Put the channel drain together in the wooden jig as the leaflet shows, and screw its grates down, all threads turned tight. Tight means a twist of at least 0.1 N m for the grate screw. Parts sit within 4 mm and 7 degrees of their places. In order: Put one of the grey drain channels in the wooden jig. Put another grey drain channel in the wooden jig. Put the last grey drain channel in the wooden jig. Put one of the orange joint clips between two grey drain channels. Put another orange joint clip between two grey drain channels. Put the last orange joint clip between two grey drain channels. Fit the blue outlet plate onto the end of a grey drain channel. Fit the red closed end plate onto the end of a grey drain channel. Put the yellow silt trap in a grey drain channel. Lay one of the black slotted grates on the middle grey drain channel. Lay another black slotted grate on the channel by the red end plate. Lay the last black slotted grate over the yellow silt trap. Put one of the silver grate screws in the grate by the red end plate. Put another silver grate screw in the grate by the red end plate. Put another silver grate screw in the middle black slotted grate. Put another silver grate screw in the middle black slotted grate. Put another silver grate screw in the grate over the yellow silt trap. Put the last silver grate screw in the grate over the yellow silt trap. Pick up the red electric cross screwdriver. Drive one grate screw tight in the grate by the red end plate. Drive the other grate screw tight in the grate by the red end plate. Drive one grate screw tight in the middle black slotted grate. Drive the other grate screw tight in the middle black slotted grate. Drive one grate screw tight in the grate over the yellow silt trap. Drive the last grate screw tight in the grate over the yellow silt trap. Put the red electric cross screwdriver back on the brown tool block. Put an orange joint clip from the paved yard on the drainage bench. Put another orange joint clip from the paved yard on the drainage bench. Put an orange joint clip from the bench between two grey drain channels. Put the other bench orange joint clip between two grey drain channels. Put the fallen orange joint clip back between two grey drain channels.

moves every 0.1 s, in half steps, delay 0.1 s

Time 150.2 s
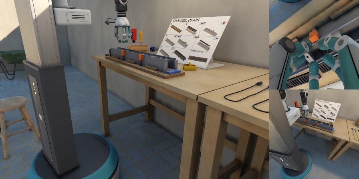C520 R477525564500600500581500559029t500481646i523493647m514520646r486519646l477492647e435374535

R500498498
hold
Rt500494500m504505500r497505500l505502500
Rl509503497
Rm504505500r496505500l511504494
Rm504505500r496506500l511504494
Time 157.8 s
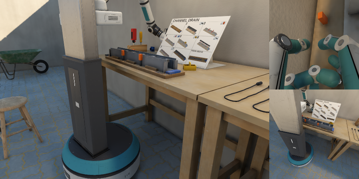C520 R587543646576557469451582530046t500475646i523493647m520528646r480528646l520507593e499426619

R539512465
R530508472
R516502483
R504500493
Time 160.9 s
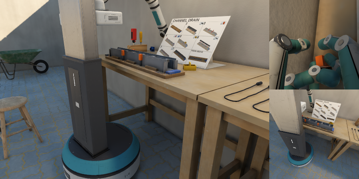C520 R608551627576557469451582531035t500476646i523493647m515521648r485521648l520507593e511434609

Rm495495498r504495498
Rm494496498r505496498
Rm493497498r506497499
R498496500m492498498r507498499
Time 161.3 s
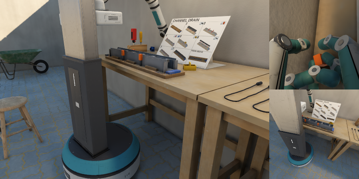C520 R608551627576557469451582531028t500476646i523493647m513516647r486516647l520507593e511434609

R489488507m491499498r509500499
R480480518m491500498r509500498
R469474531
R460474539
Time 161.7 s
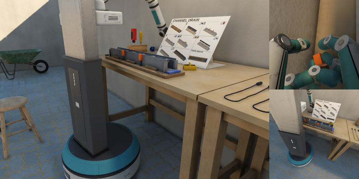C520 R606549629576557469451582531028t500476646i523493647m513516647r487516648l520507593e509432610

R453476543
R449478544
R443478545
R439478544
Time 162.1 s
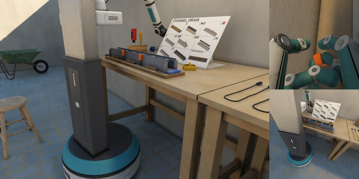C520 R594543640576557469451582531028t500475646i523493647m513516648r487516648l520507593e501426617

R433482536
R428486525499500502500
R424490509497500505500
R423494497495500505500
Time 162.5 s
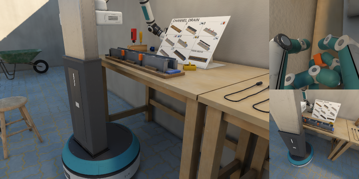C520 R579540648575558469450581530028t500475646i523493647m513516648r487516648l520507593e493420621

R421498489495500505500
R422502487497502505500
R427508490497502503500
R435514496497500503500
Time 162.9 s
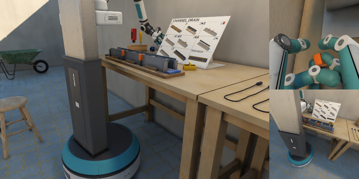C520 R561540646573559467448581528028t500475646i523493647m513516648r487516648l520507593e485415624

R449522501497500503500
R460528504
R470530505
R478528504500500502500
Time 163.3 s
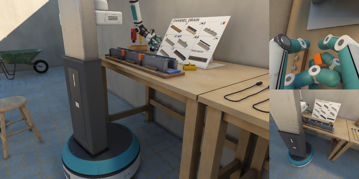C520 R550546647573559465447581526028t500475646i523493647m513516648r487516648l520507593e481418628

R488524501
R498516499
R501508496
hold
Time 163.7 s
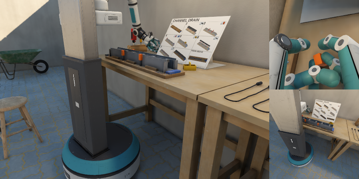C520 R548550648572560465446580526028t500475646i523493647m513516648r487516648l520507593e481422630

R500498498
hold
Rm503504500r497504500
hold
hold
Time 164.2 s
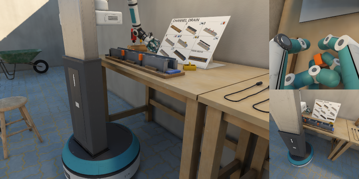C520 R548551648572560465446580526032t500475646i523493647m515518648r485519648l520507593e481422630

Rm502504499r498504499
Rm502504499r498504499
Rm502504499r498504499
Rm503505500r498504500
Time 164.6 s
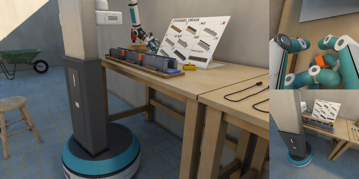C520 R548551648572560466446580526038t500475646i523493647m517522646r483523647l520507593e481421630

Rm503505500r497505500
hold
hold
hold
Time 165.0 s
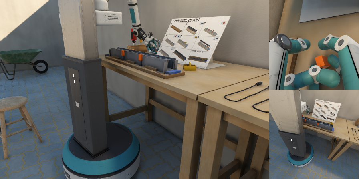C520 R548551648572560466446580526045t500475646i523493647m520527646r480527647l520507593e481421630

hold
R501478498m500501500
R501460498502502501500
R499458496511508501500
R499468496521514503500
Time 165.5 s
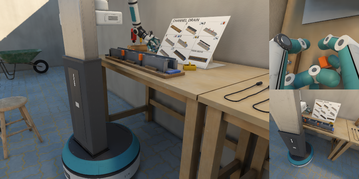C520 R548545648571561466446579528046t500475646i523493647m520528647r480528647l520507593e480416627

R501480498533524508500
R501488498542534510500
R502490500546538511500
R500492498547540513500
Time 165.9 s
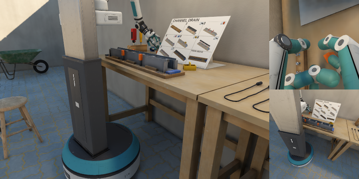C520 R548542648561573470451565558046t500475646i523493647m520528647r480528647l520507593e482408621

R500492498543544514500
R502492500541546514500
R502492500539548517500
R501492498536548518500
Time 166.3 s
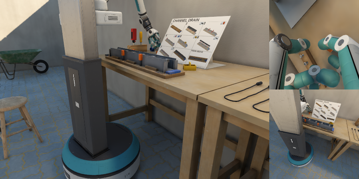C520 R548541649544587478472536589046t500475646i523493647m520528647r480528647l520507593e486402614

R501492498534550518500
R501494498530552521500
R501494498528552522500
R501492498526552522500
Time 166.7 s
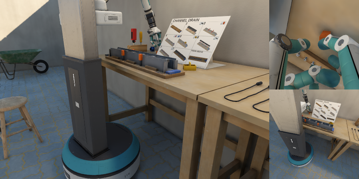C520 R548540649525596488507511599046t500475646i523493647m520528647r480528647l520507593e490400609

R501492498522552523500
R500494498519550524500
R500496498513540519500
R500496498508528515500
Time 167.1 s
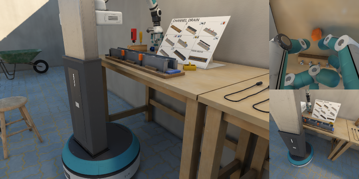C520 R547539650505600498543500590046t500475646i523493647m520528647r480528647l520507593e494400605

R500496498504514509500
hold
hold
hold
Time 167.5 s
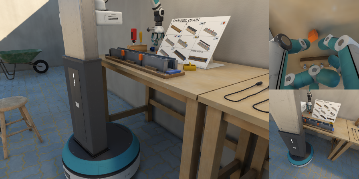C520 R547539650500600500551500586046t500475646i523493647m520528647r480528647l520507593e495401604

R500500498
Rm498496501r503497501l499499506
Rl497499508
R500498498500502500500m498496501r503496501l497499508
Rm496495499r504495499l497499508
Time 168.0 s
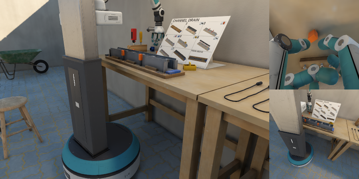C520 R547539650500600500551500586042t500475646i523493647m519525648r482525648l518506599e495401604

Rm496495499r503495499l496499508
Rl496499508
Rl496499508
Rr501499500l496498508
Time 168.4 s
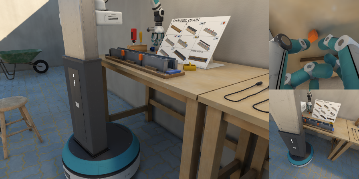C520 R547539650500600500552500585034t500475646i523493647m515521647r485521647l515505607e495401604

Rl495498508
Rl495498508
Rl495498507
Rl494498507
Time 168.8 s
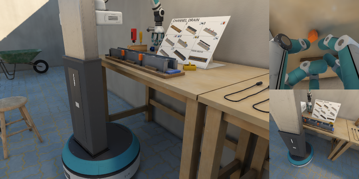C520 R547539650500600500552500585033t500475646i523493647m515520647r486520647l509503618e495401604

Rl494498507
Rl504501499
Rl495499506
Rl493498507
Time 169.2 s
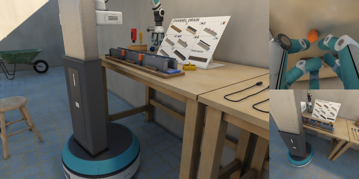C520 R547539650500600500552500585033t500475646i523493647m515520647r486520647l506502623e495401604

Rl493498507
Rl493498506
Rl493498506
Rl493498506
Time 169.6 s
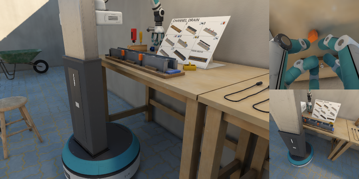C520 R547539650500600500552500585033t500475646i523493647m515520647r486520647l498499631e495401604

Rl492497506
Rl492497505
Rl492497505
Rl492497505
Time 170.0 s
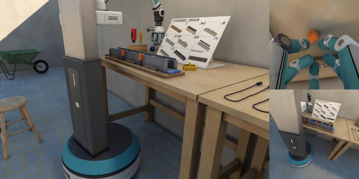C520 R547539650500600500552500585033t500475646i523493647m515520647r486520647l489496638e495401604

Rl494498504
Rl495499503
R499500496l496499503
R499512496l496499503
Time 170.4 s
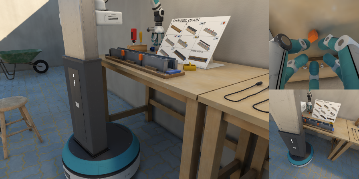C520 R547539650500600500552500586033t500475646i523493647m515520647r486520647l481494643e495401604

R499528496l497499503
R501536498l497499502
R501534498
R500534498
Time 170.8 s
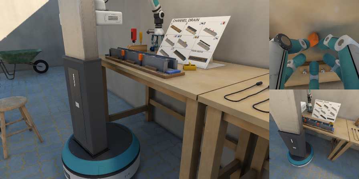C520 R547545649500600500552500585033t500475646i523493647m515520647r486520647l477493646e498406606

R500534498
R499530496
R499524496
R500512498
